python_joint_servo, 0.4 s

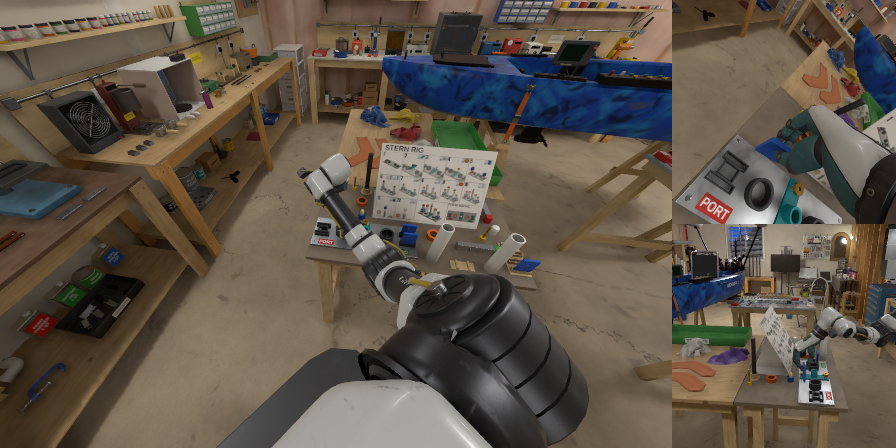R joints 28 26 83 2 -82 36, 543 -472 995, -1 1 -100, 74 -67 -2, 3, tips 15 36 124, 24 54 125, 6 53 125, -10 43 56, -22 41 51. Torso joints 444. Base. Head -41 47. Camera 53 -58 1546, 51 -45 -73, -66 -75 0
arm.servo_j([0.489, 0.449, 1.446, 0.039, -1.438, 0.630])
arm.gripper.move(0.003)
arm.move_thumb(0.015, 0.036, 0.124)
arm.move_index(0.024, 0.054, 0.125)
arm.move_middle(0.006, 0.053, 0.125)
arm.move_ring(-0.010, 0.043, 0.056)
arm.move_little(-0.022, 0.041, 0.051)
torso.move(0.444)
base.move(0.000, 0.000, 0.000)
head.move(-0.720, 0.817)

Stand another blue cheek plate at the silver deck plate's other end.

arm.servo_j([0.334, 0.327, 1.632, -0.090, -1.453, 0.856])
arm.gripper.move(0.000)
arm.move_thumb(0.015, 0.052, 0.118)
arm.move_index(0.023, 0.048, 0.122)
arm.move_middle(0.005, 0.044, 0.120)
arm.move_ring(-0.011, 0.042, 0.056)
head.move(-0.717, 0.818)
